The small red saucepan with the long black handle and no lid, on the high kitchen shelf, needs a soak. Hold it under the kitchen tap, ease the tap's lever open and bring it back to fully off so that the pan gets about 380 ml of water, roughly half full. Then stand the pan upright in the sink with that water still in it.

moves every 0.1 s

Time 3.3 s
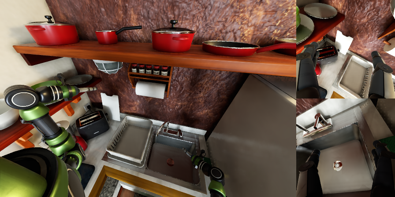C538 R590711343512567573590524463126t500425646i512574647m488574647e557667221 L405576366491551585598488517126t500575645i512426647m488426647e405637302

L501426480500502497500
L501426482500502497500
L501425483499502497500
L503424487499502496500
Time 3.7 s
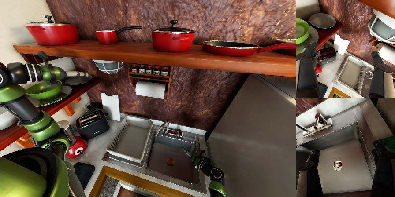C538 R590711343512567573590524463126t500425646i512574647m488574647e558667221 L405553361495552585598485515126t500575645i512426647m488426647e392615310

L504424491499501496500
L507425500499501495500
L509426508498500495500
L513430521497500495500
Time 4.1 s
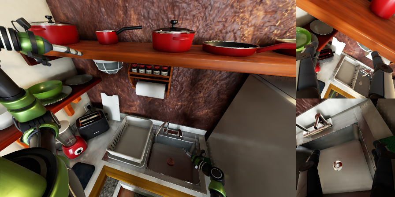C538 R590711343512567573590524463126t500425646i512574647m488574647e558667221 L407529362499554584597480515126t500575645i512426647m488426647e386591316

L517435532496499495500
L521443542496498496500
L524449549495497496500
L527454553495496497500
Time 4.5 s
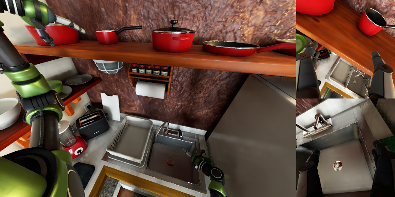C538 R590711343512567573590524463126t500425646i512574647m488574647e558667221 L413511376500559580595476518126t500575645i512426647m488426647e394570326

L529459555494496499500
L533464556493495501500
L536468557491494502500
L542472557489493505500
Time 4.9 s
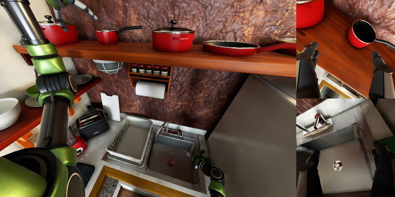C538 R590711343512567573590524463126t500425646i512574647m488574647e557667220 L423499394497567574594477525126t500575645i512426647m488426647e412553334

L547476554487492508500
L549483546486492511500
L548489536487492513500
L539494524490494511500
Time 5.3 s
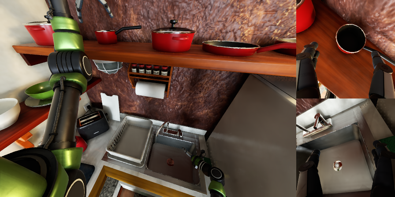C538 R590711342512567573590524463126t500425646i512574647m488574647e557667220 L435495408485576563593490534126t500575645i512426647m488426647e433533334

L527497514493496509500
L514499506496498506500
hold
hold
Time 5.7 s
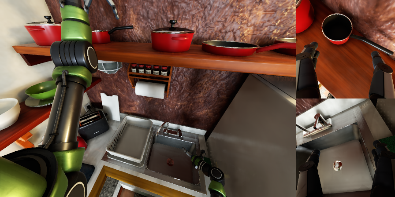C538 R590711342512567573590524463126t500425646i512574647m488574647e557667220 L442494412477579557593500538126t500575645i512426647m488426647e442525332

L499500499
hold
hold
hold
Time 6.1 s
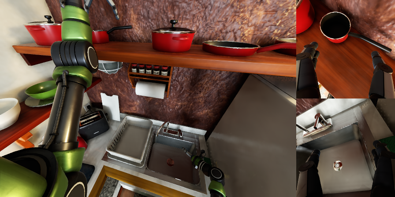C538 R590711342512567573590524463126t500425646i512574647m488574647e557667220 L442494413476579557593500538126t500575645i512426647m488426647e443525332

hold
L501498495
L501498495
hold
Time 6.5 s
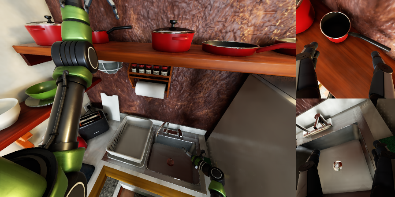C538 R590711342512567573590524463126t500425646i512574647m488574647e557667220 L442494412476579557593500538126t500575645i512426647m488426647e443525332

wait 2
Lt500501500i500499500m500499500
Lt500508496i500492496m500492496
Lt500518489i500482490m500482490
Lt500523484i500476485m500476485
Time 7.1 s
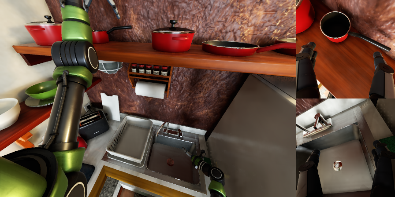C538 R590711342512567573590524463126t500425646i512574647m488574647e557667220 L442494412476579557593500538126t500583641i512418643m488418643e443525332

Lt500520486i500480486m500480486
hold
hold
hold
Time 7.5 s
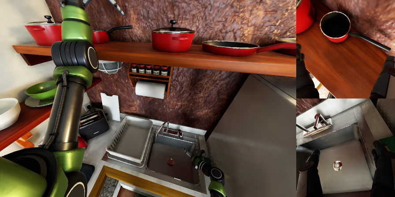C538 R590711342512567573590524463126t500425646i512574647m488574647e557667220 L442494412476579557593500538126t500603628i512399630m488399630e443525332

Lt500500499i500499499m500499499
L498501500500499500500t500491506i500508505m500508505
L493503505501496500500t500487509i500513508m500513508
L486507512501493500500t500489508i500513508m500513508
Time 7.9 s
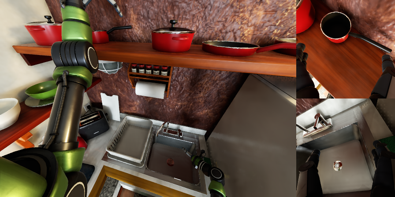C538 R590711342512567573590524463126t500425646i512574647m488574647e557667220 L441494413476579557592500539126t500596632i512405634m488405634e443525332

L478511521502489500500t500490506i500511507m500511507
L472513526502486501500t500492505i500506504m500506504
L469514529502485501500t500494504i500505503m500505503
L472513526502486501500i500504503m500504503
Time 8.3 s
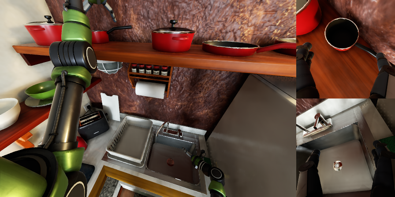C538 R590711342512567573590524463126t500425646i512574647m488574647e557667220 L433498421468578554586500551126t500585639i512415640m488415640e442525332

L478510519502489501500t500497503i500504503m500504503
L486506511502493501500t500497502i500501501m500501501
L492503505t500488506i500509504m500509504
Lt500499500i500501501m500501501
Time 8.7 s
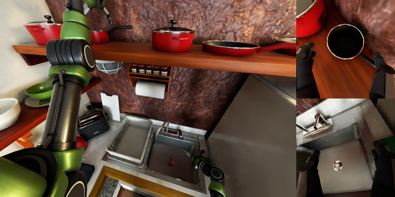C538 R590711342512567573590524463126t500425646i512574647m488574647e557667220 L427501426462577552581500559126t500577644i512422644m488422644e441524331

hold
hold
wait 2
L501499497
L500502499
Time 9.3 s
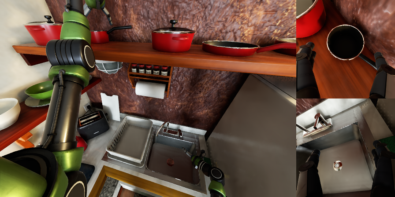C538 R590711342512567573590524463126t500425646i512574647m488574647e557667220 L426501427462576552580500559126t500582642i512419643m488419643e441524331

L497508503
L492517509
L488525515499500500500
L486529518
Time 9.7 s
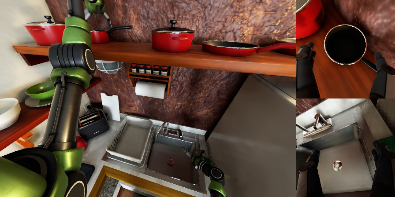C538 R590711343512567573590524463126t500425646i512574647m488574647e557667220 L424505429462576552580500559126t500582642i512419643m488419643e440527333

L486528517
L488524514500500499500
L491518510
L494513506
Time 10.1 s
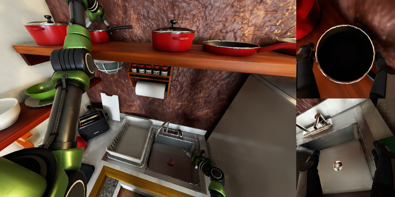C538 R590711342512567573590524463126t500425646i512574647m488574647e557667220 L420515435463577551580500559126t500582642i512419643m488419643e438531334

hold
L500503499
hold
hold
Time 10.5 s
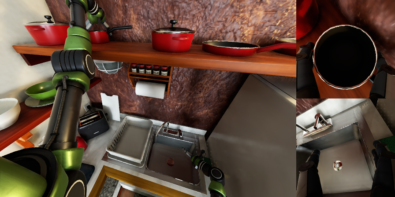C538 R590711342512567573590524463126t500425646i512574647m488574647e557667220 L419516436463577551580499559126t500582642i512419643m488419643e437532335

hold
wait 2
Lt500493504i500510504m500510504
Lt500489504i500514504m500514504
Lt500498501
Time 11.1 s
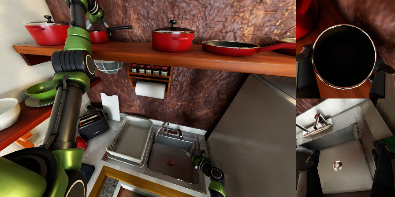C538 R590711342512567573590524463126t500425646i512574647m488574647e557667220 L419516436463577551580500559126t500575645i512429646m488429646e437532335

Lt500505498i500504501m500511501
Lt500486505i500507503m500506502
Lt500468508i500516505m500511504
Lt500456507i500526505m500519505
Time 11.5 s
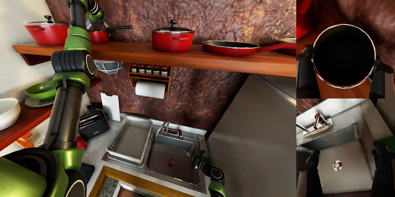C538 R590711342512567573590524463126t500425646i512574647m488574647e557667220 L419516436463577551580500559121t500570647i512430647m488433647e437532335

Lt500463505i500530505m500524504
L500498496t500467504i500531505m500527504
L500494494i500531505
L501489491m500525504
L502483486
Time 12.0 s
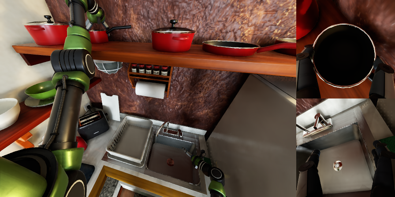C538 R590711342512567573590524463126t500425646i512574647m488574647e557667220 L419516436462577551580500559118t500568646i512432647m488434647e437531334

L504480483
L504480482
L504485485
L503491490
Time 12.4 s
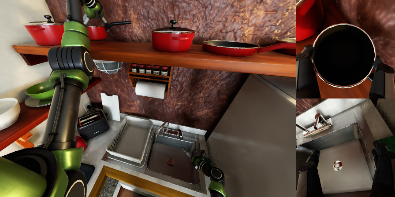C538 R590711342512567573590524463126t500425646i512574647m488574647e557667220 L420510432462577551580500559118t500568646i512432647m488434647e437529333

L502496494
hold
hold
hold
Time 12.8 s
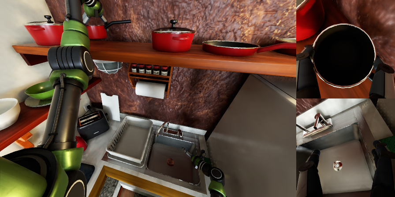C538 R590711342512567573590524463126t500425646i512574647m488574647e557667220 L420509431462577551580500559118t500568646i512432647m488434647e437529333

hold
hold
hold
L501498495
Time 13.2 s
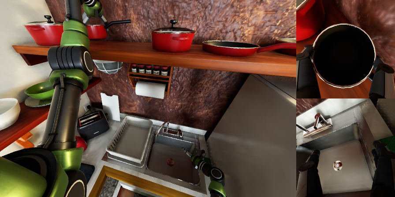C538 R590711342512567573590524463126t500425646i512574647m488574647e557667220 L420509431462577551580500559118t500568646i512432647m488434647e437529333

hold
hold
hold
Rt500503500i500497500m500497500 L497494489501501497500
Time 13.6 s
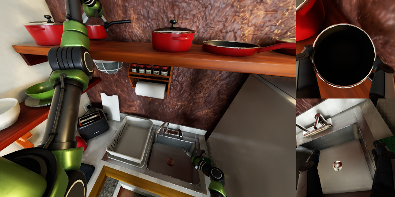C538 R590711342512567573590524463126t500425646i512574647m488574647e557667220 L420509430462577551580500559118t500568646i512432647m488434647e437529333

Rt500511500i500489500m500489500 L491490479503502495500
Rt500512500i500489500m500489500 L483485464505504492500
Rt500511499i500490499m500490499 L476483451506505490500
Rt500511499i500490499m500490499 L472483439508506489500
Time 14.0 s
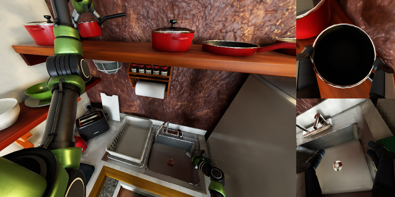C538 R590711342512567573590524463103t500439646i512560647m488560647e557667220 L415505420471577557582490556118t500568646i512432647m488434647e430536335

Rt500511500i500489500m500489500 L471485431509506489500
Rt500512500i500488500m500488500 L474490426509507490500
Rt500512500i500487500m500487500 L477494423509506491500t500469504i500531505
Rt500512500i500488500m500488500 L482500422509506492500
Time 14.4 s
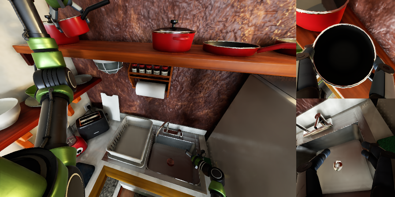C538 R590711342512567573590524463078t500452645i512547647m488547647e557667220 L408502401482573566584477549118t500568646i512432647m488434647e413547333

Rt500512500i500488500m500488500 L485504422508505493500
Rt500512500i500488500m500488500 L489511423507505495500
Rt500512500i500488500m500488500 L493517424506505496500
Rt500503500i500498500m500498500 L497525426504505497500
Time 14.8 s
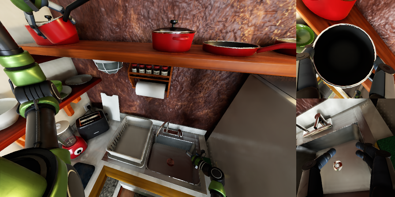C538 R590711342512567573590524463046t500468646i512531647m488531647e557667220 L403506375491566574585467541118t500568646i512432647m488434647e396558326

Rt500513497i500490498m500490498 L502533430502504498500
Rt500502500i500498500m500498500 L508544439501504499500
Rt500512497i500490498m500490498 L513553450499505499500
Rt500499501i500499501m500499501 L518561464498506499500
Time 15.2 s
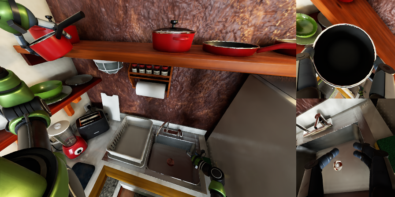C538 R590711343512567573590524463031t500477644i512525645m488525645e558667221 L406520357494565576587466536118t500568646i512432647m488434647e385572317

Rt500507498i500495499m500495499 L522566476497506499500
Rt500496502i500502501m500502501 L525569487497506498500
L527570494497506497500
L528569498497506497500
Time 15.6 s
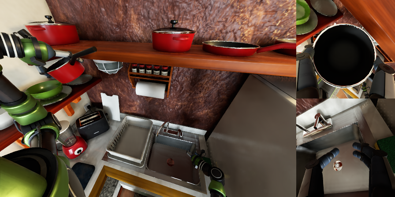C538 R590711343512567573590524463034t500474645i512525646m488525646e558667221 L413543353500567575588465531118t500568646i512432647m488434647e386593315

L529568501497506497500
Rt500499500 L531567503496506497500
L533566506496505497500
L535565508495505497500
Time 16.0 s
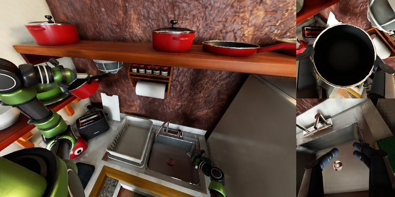C538 R590711343512567573590524463036t500473646i512526646m488526646e558667221 L423565355507569572589463527118t500568646i512432647m488434647e397615315

L537564510495505498500
L539562511495505498500
L541560512495505498500
L543559512494504499500
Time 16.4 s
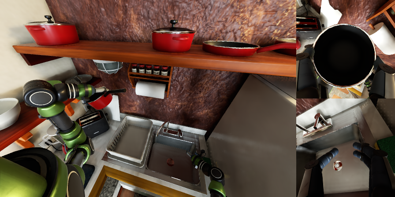C538 R590711343512568573590524463036t500473646i512526646m488526646e557667221 L433583358511572568590463524118t500568646i512432647m488434647e414635311

L544558512494504499500
L546557511493503500500
L548556510494503501500
L550555507494503502500
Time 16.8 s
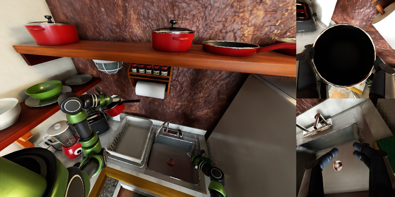C538 R590711343512567573590524463036t500473646i512526646m488526646e557667221 L448602363514577562590465524118t500568646i512432647m488434647e432649304

L551554504494502503500
L551554500495502503500t500470505i500532505
L552553497495501503500
L552553494496501504500
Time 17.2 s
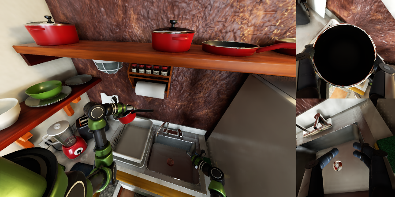C538 R590711343512568573590524463036t500473646i512526646m488526646e557667220 L466623365512582557592470524118t500568646i512432647m488435647e446658291

L553552491496500504500
L552552487497500505500
L552552485498500505500
L551553482498500505500
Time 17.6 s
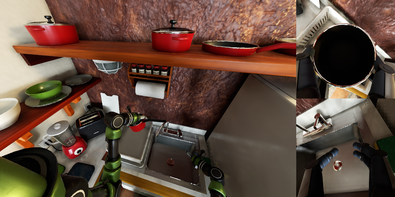C538 R590711343512567573590524463036t500473646i512526646m488526646e557667221 L483640362506584554594477525118t500569646i512432647m488435647e454664276

L551553481499500505500
L549554480499500506500
L548554480500500506500
L547555479500500506500
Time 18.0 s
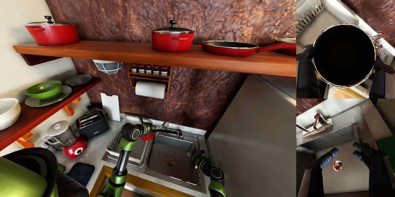C538 R590711343512567573590524463036t500473646i512526646m488526646e557667221 L499658356500585553595484526118t500569646i512432647m488435647e455667261

R500498500 L546556479501500505500
R501492503498500500500 L544557480502500505500
R502484508495500499500 L542559482503500505500
R505473515490500498500 L540561484503500505500
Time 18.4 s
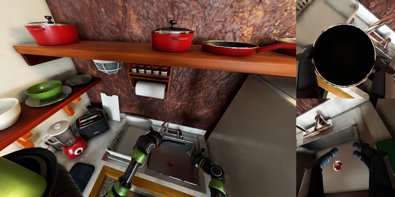C538 R590708345512569571590522463036t500473646i512526646m488526646e558667222 L513677351494584554596490527118t500569646i512432647m488435647e453667253

R509463520486500497500 L538563487504501505500
R513454525482502496500 L535566490504501505500
R516449526480503496500 L533567494505501505500
R514450524481505496500 L529564498505500505500
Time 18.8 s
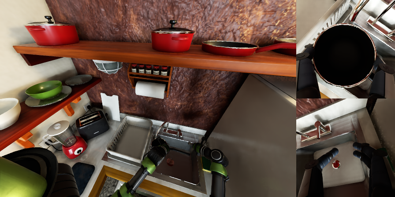C538 R594697351516580558590513459036t500473646i512526646m488526646e563666234 L523696348489581558597495526118t500569646i512432647m488435647e452667252

R512454520483505496500 L525558500505500504500
R508464515487505497500 L518545500
R505473510490504498500 L512532500503501501500
R502483505 L506517499
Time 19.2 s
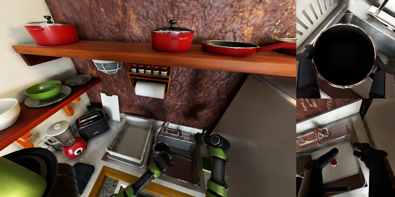C538 R597684356521587544588502453036t500473646i512526646m488526646e569663248 L529713348485577562597498526118t500569646i512432647m488435647e454667254

L503508499
hold
L500499499
Lt500470505i500533505
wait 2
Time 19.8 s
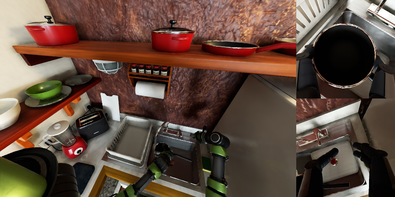C538 R598682357522588541588500452036t500473646i512526646m488526646e570662251 L531715349486577562597498525118t500569646i512432647m488435647e455667254

hold
R499499498 L498498501
L497499502
R498499498
hold
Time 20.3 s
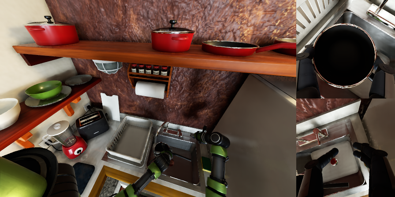C538 R598682357522588541588500452036t500473646i512526646m488526646e569663250 L530715349486577562597498525118t500569646i512432647m488435648e455667255

hold
hold
R493503504500499500500t500501500 L498498505499500500500
R486507510499498500500t500505498i500496499m500496499 L495497513
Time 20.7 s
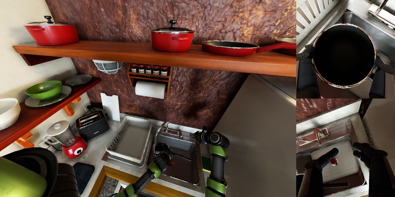C538 R597683357522588541588500452036t500473646i512526646m488526646e569663250 L530715350486577562597498525118t500569646i512432647m488435647e455667255

R476514520499497500500t500502500i500498500m500498500 L492497523
R467520529498496500500t500505498i500496499m500496499 L490496531500500500500
R459525536498495501500t500499501i500500501m500500501 L489497534
R454527540498495501500 L489496533500501501500
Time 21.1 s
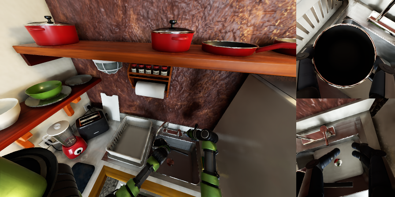C538 R586690367520589540590500456030t500477645i512523646m488523646e568661255 L527714360485577562597499525118t500569646i512432647m488435648e458667258

R454530540498495501500 L491496527
R459531538498495501500 L493497519
R470534532499496501500 L496497511
R483536526
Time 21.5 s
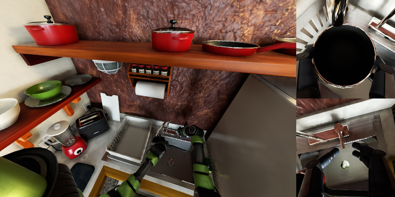C538 R574700379517591539592499461032t500475646i512524647m488524647e566657264 L525714366485577562597500524118t500569646i512432647m488435648e460666261

R494535519
R501531514
R503524510
R503518507
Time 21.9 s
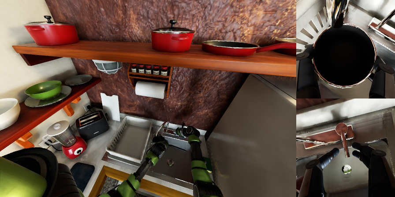C538 R574710384516591539592500461032t500475646i512524647m488524647e566655270 L525714366485577562597500524118t500569646i512432647m488435648e460666262

R502511504
hold
hold
hold
hold
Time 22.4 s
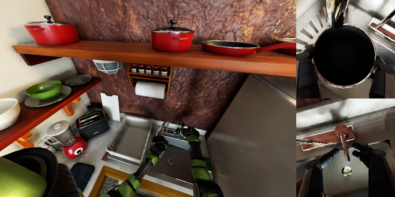C538 R574713385516591539592500461032t500475646i512524647m488524647e567654271 L525714366485577562597500524118t500569646i512432647m488435648e460666262

Lt500471505i500534505
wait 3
Rt500505500i500494500m500494500 L501498498
hold
Rt500505500i500494500m500494500
Rt500505500i500494500m500494500
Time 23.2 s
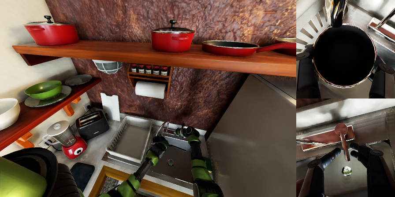C538 R574713385516591539592500461023t500479646i512519647m488519647e567654271 L525714366485577562597500524118t500569646i512433647m488435648e460666262

Rt500505500i500494500m500494500 L499499499
Rt500505500i500494500m500494500
Rt500505500i500494500m500494500
Rt500505500i500494500m500494500
